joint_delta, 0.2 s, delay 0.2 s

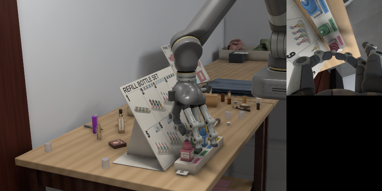R joints -82 35 -22 106 6 49 -112, 284 484 112, 0 1 -100, -86 51 1, 7, tips 0 -18 158, 30 94 176, 0 13 157, -30 94 176. Torso joints 749. Base. Camera -167 1629 543, 45 -86 -24, -89 -46 -3

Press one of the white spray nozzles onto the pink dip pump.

R501491503502491511501493t500499500i500499500m500499500r500499500 B500500500
